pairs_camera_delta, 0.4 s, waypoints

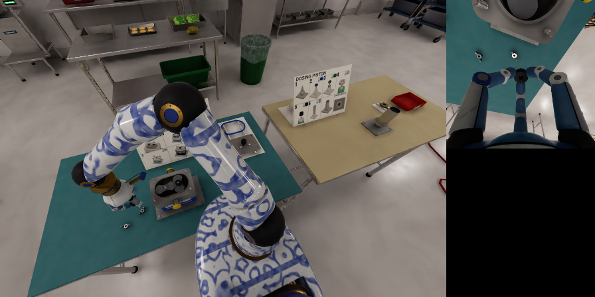R -352 208 637, -1 57 82, 17 81 -56, 21, tips 0 -18 146, 17 10 146, -16 10 146. Base. Head -20 54. Camera 809, 0 -58 -81

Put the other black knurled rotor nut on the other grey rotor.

position x=+87 y=-65 z=+21 rotation rx=+0.1 ry=-20.5 rz=-30.4 grip=-15 thumb thumb_x=+0 thumb_y=+5 thumb_z=-2 index index_x=-6 index_y=-3 index_z=-2 middle middle_x=+6 middle_y=-5 middle_z=-3 | base forward=+0 left=+0 turn_left=+0.0
